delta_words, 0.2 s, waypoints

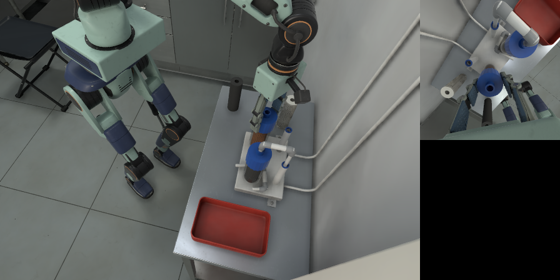R 160 552 425, 0 100 0, -78 0 -63, 58. Base. Camera 709, 2 84 54, 100 -2 0

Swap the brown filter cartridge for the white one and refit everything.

R up 2 ccw 23 close 9 B500500500
